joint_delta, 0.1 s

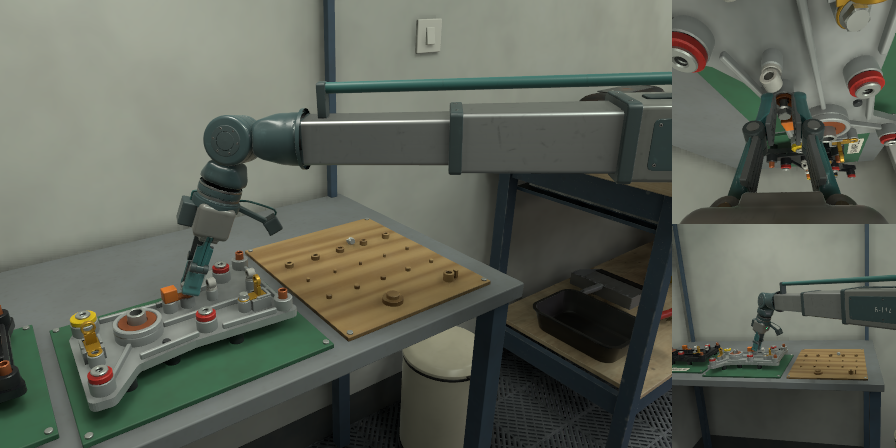R joints 44 88 175 175 11 -69 -32, 715 -583 74, 36 -10 -93, 25 97 0, 14. Torso joints 657. Base. Camera 916 139 464, -50 -78 -38, -84 55 -1

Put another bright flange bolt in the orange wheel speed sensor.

R500498500500500502499486 B500500500
